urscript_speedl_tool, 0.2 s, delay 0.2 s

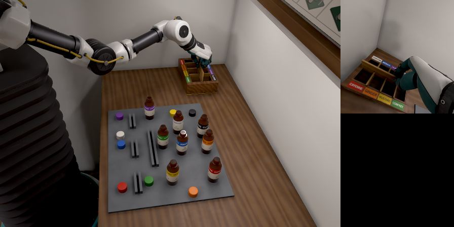R 144 637 1016, 1 98 20, 99 -4 14, 0, tips 14 41 123, 23 54 125, 6 54 125, -10 43 56, -22 42 51. Base. Camera 735, 2 67 74, 100 -3 0

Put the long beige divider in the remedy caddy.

speedl(in_tool([-0.008, 0.000, 0.041, 0.00, 0.00, 0.00]), a=5)
rq_move(255)
set_thumb([-0.005, -0.005, 0.005])
set_index([-0.006, -0.003, -0.003])
set_middle([0.000, 0.000, 0.000])
set_ring([0.000, 0.000, 0.000])
set_little([0.000, 0.000, 0.000])
set_base([0.000, 0.000, 0.00])
